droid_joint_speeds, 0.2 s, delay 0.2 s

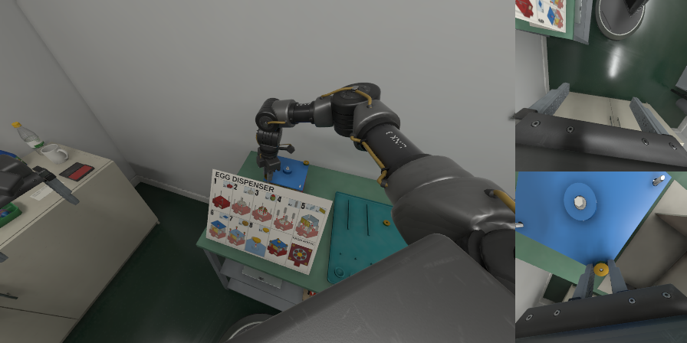R joints 89 27 -109 74 -71 4 47, 599 -270 166, 0 0 -100, -100 -2 0, 26. L joints 139 38 -123 124 -69 31 -145, 430 280 438, 0 0 -100, -71 71 0, 110. Torso joints 899. Base. Camera 124 -30 755, 63 -26 -73, -38 -93 0

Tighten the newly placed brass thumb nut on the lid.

[0.02, -0.01, -0.03, 0.00, 0.01, 0.03, 2.06, 0.85, 0.00, 0.00, 0.00, 0.00, 0.00, 0.00, 0.00, 0.00, 0.001, 0.000, 0.000, 0.00]
